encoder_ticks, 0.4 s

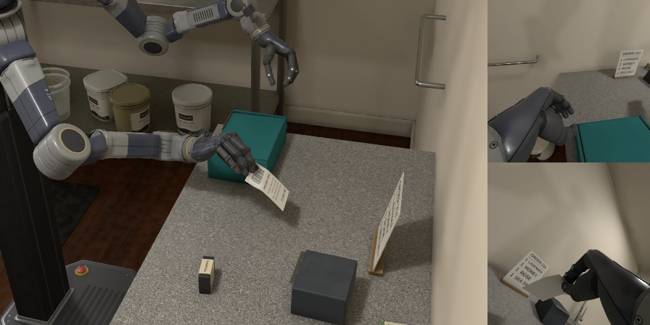R joints 30 52 -111 74 -53 -83 110, 635 -158 152, 85 -34 -41, 43 -1 90, 0, tips 15 39 124, 21 50 125, 4 52 125, -13 47 121, -28 49 110. L joints 45 42 -43 82 51 -67 23, 613 230 172, 10 -57 -81, -99 -17 0, 20, tips 15 -29 124, 21 -64 125, 4 -64 125, -13 -65 122, -28 -67 109. Torso joints 727. Base. Camera 948 -1370 1031, -22 79 -57, 97 26 0
2394,2638,790,2894,1445,1104,3303,0,15,39,124,21,50,125,4,52,125,-13,47,121,-28,49,110,2565,2523,1564,2978,2627,1284,2307,20,15,-29,124,21,-64,125,4,-64,125,-13,-65,122,-28,-67,109,727,0,0,2048

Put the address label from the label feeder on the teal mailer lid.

2204,2586,858,2842,1428,993,3264,0,16,48,121,21,47,124,4,49,124,-13,47,121,-28,49,110,2565,2522,1564,2977,2627,1285,2305,19,15,-29,124,21,-64,125,4,-64,125,-13,-65,122,-28,-67,109,728,0,0,2048
